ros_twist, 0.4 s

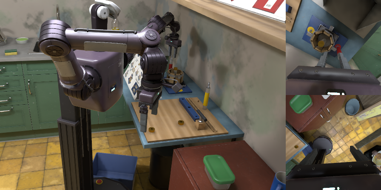R 407 -309 344, 0 0 -100, 0 -100 0, 110. L 230 777 219, 0 0 -100, -88 48 0, 38. Base. Camera 628 -1065 842, -28 85 -46, 94 34 5

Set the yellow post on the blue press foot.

right_twist: {linear: {x: -0.002, y: -0.006, z: -0.001}, angular: {x: 0.00, y: 0.00, z: 0.00}}
right_gripper: {position: 0.110}
left_twist: {linear: {x: -0.002, y: -0.006, z: 0.004}, angular: {x: 0.00, y: 0.00, z: 0.00}}
left_gripper: {position: 0.038}
cmd_vel: {linear: {x: -0.041, y: -0.033}, angular: {z: -0.398}}
